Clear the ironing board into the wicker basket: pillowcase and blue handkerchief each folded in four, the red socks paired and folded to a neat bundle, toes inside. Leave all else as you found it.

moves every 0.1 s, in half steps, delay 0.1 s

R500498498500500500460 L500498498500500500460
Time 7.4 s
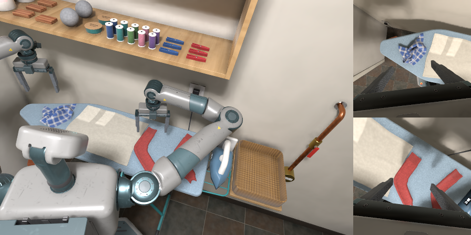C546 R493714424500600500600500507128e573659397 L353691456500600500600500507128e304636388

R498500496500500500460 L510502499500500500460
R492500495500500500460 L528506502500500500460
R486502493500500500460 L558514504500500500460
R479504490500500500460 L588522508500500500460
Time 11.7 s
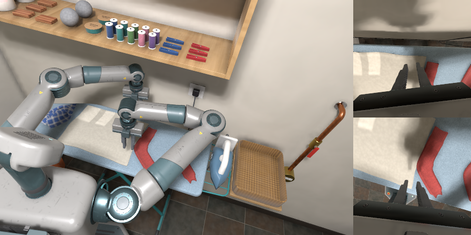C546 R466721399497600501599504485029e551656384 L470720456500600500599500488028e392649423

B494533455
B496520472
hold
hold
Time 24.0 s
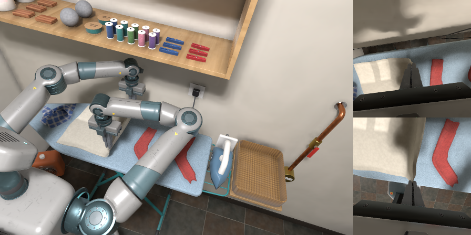C546 R444715396501600500597499474003e526649382 L463715463500600500596500473002e384649428

R400434529499500492500e390442546 L402434529497500492500
R394444531499500492500e382454548 L396442531497500492500
R391458532497500492500e376466547 L392460530497500492500e395482517
R389482532497500492500e374480547 L389482532497500492500
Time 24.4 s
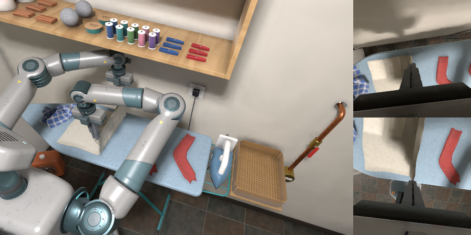C546 R429705401505600499596495474003e508639390 L448705468505600498596495473002e368643431

R391504532499500492500 L391504532497500492500
R396526531499500492500 L396526531497500492500
R400542529499500492500 L402542527499500492500
R406554527498500494500 L406552525499500492500
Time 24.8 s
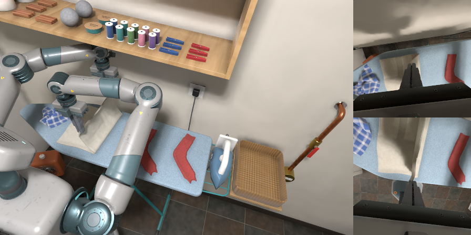C546 R410704407511599497596489474003e487636397 L430704474510599496596489473002e349643434

R410560526498500494500 L410558526498500494500
R412564526500500494500 L412562524496500494500
R414566524500500494500 L414562524496500494500
R422564521500500494500e403540515 L422562523498500494500e430542499
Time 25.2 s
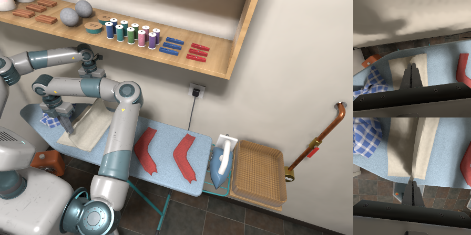C546 R395714412515599495595484474003e468642403 L414714478514599495595485473002e332650435

R435562517e419536510 L435560517
R449558512500500498500e437534508 L449556512500500496500
R463554509e453538509 L463554509
R471554508 L472554506
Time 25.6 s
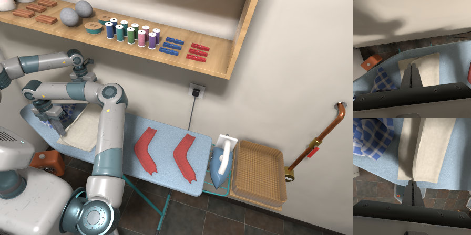C546 R383723415518598494595481474003e453648405 L403723482517598494595482474002e321656435

R475556506 L475556506
R480554505 L478554504
R482552503 L482550503
R486538501500500500527 L486538501500500500528
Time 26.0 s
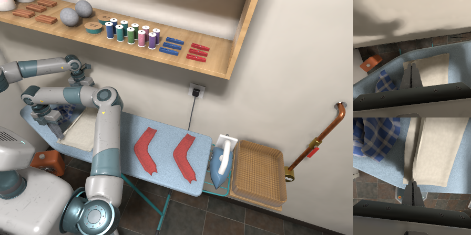C546 R378734417518598494595481474003e448655406 L397734483518598494595481474002e317662435

R492522501 L494522500
R498508500 L498508498
hold
hold
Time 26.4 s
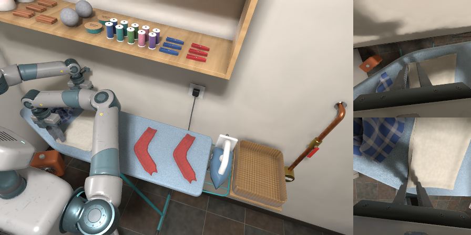C546 R376739417519598494595480474030e446658407 L395739484518598494595481474030e316665435

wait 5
R504498496 L504496498
L506496496
R504498496
hold
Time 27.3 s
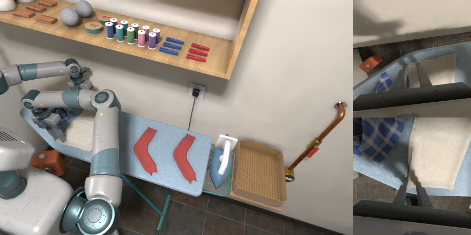C546 R376739417519598494595481474030e446658407 L395739484518598494595481474030e316665435

hold
L500498498
hold
R494496500 L494496500
R480492505 L480492505
R467480508502500502500 L467478508502500502500
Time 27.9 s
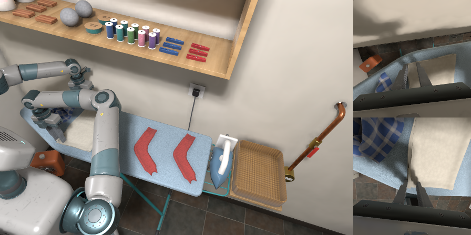C546 R376739417519598494595481474030e446658407 L395739484518598494595481474030e316665435

R463458509504498506500 L461456509503500508500
R478436504505504512500 L464436499503496512500
R502420494507512521500 L469420478503488518500e499444488
R537422481508526523500 L470422448503474518500e479436479
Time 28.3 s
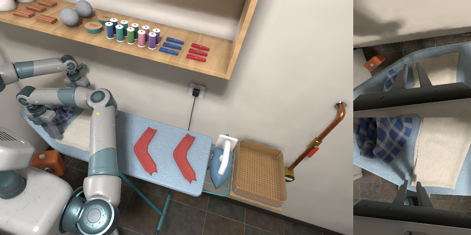C546 R370734419516599495595483474030e443656406 L389734485515599495595484474030e314662434

R575440465509540521500 L462438415501460514500e450444468
R597460455507552517500 L452460388497448508500e425460461
R610476450503560512500 L447476374496440504500e413472456
R612484450501564512500 L447484370494436502500e415478454
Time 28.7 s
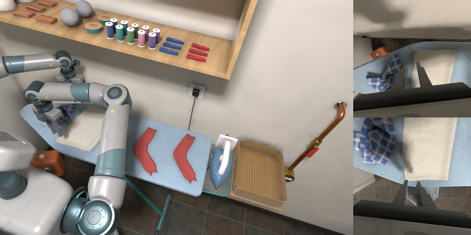C546 R380723415503600499589497455030e461648405 L384723474507600499599492493030e307652429

R610488452501566512500 L451488368492434501500e419482452
R601492455501568512500 L461492371492432499500e429486455
R589496462499572510500 L471496376492430499500e439490460
R572500473499572510500 L480500384492428497500e448492464
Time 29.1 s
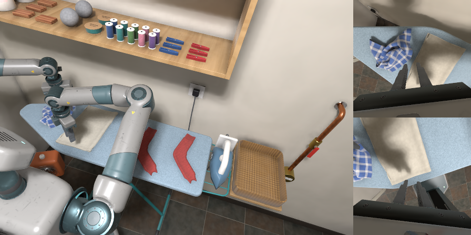C546 R398721407495600501567504426030e485643401 L375721453507600499595493530030e292648421

R555504482499574510500 L488504393490428497500e460496471
R541506489497572510500e550484473 L497508402490428495500e468494474
R530510494497574508500 L505510406490430495500e477494480
R524510498497572508500 L510510411492430493500e481492483
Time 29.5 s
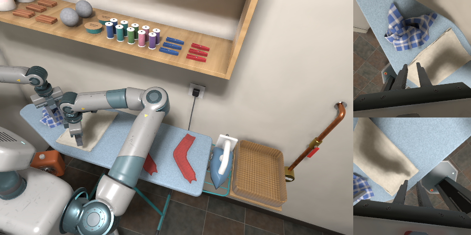C546 R408722404490599504530507405030e498640395 L373721435510600498575494566030e284646415

R522512498497572508500 L510512412492430493500e487490485
R518510499497566508500 L509510422492436493500
R516510499500554506500 L508508436494448496500
R510506499500538504500 L507506454496464498500
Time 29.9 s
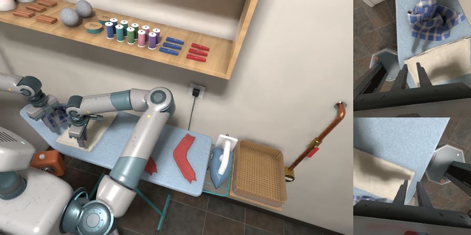C546 R412724404488599507489505401030e502637392 L374723421514599499543495590030e281644411

R506502498 L504502474498480498500
hold
L502498494498498500500
hold
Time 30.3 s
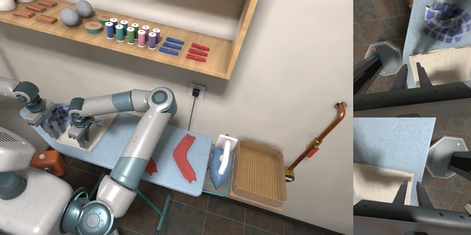C546 R413725404488599508472505404030e503636392 L375724416515599500528495596030e281644411

hold
R502512498 L502512498500500500500
R500528500500500502500 L502528500
R500550502 L500548500
